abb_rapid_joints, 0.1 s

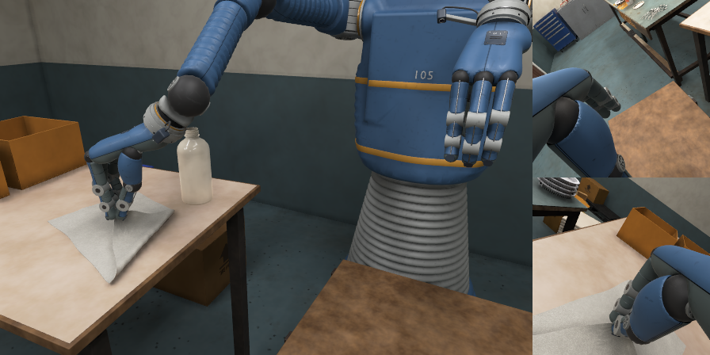R joints 102 15 27 51 91 64 -67, 911 -498 824, 7 -15 -99, 29 -94 16, 0, tips 26 65 199, 37 82 200, 7 80 199, -22 81 194. L joints 142 29 39 130 70 49 -78, 585 156 989, 0 0 -100, -100 0 0, 154, tips 26 17 196, 37 -167 198, 7 -168 200, -22 -169 194. Torso joints 218. Camera 1422 197 1209, -80 -47 -37, -50 86 -2
T_ROB_R: MoveAbsJ [102.3,14.8,27.2,50.9,91.1,64.2,-67.3], vmax, fine, tool0;
T_ROB_R: g_MoveTo 0.0;
T_ROB_R: Set_thumb [26.0,64.9,198.8];
T_ROB_R: Set_index [37.0,81.9,200.4];
T_ROB_R: Set_middle [6.6,80.3,199.5];
T_ROB_R: Set_ring [-21.8,80.8,193.9];
T_ROB_L: MoveAbsJ [142.1,29.0,39.4,129.6,70.1,48.9,-77.8], vmax, fine, tool0;
T_ROB_L: g_MoveTo 153.6;
T_ROB_L: Set_thumb [26.5,17.3,196.4];
T_ROB_L: Set_index [37.1,-167.1,198.5];
T_ROB_L: Set_middle [7.1,-167.7,199.6];
T_ROB_L: Set_ring [-22.1,-168.6,193.7];
Set_torso [218.5];

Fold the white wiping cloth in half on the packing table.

T_ROB_R: MoveAbsJ [99.8,15.3,27.3,45.1,93.4,68.5,-64.0], vmax, fine, tool0;
T_ROB_R: Set_thumb [28.0,83.3,192.8];
T_ROB_R: Set_index [36.1,70.9,196.3];
T_ROB_R: Set_middle [7.7,75.8,197.4];
T_ROB_R: Set_ring [-21.8,81.7,193.9];
